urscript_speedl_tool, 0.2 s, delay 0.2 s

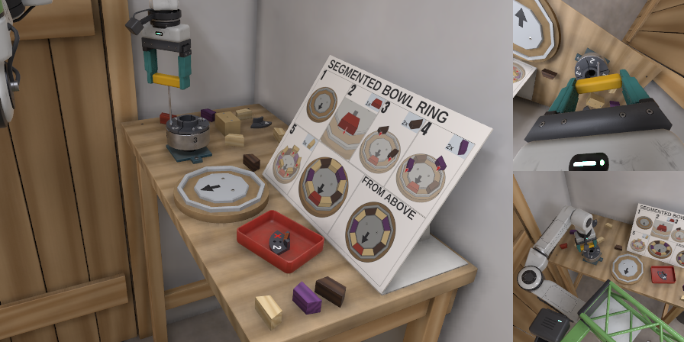R -186 339 1037, 0 100 0, -91 0 41, 75. Base. Camera 527, 2 48 88, 100 -4 0

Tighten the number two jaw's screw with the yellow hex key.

speedl(in_tool([-0.001, 0.002, 0.001, 0.00, 0.00, 2.03]), a=5)
rq_move(79)
set_base([0.000, 0.000, 0.00])
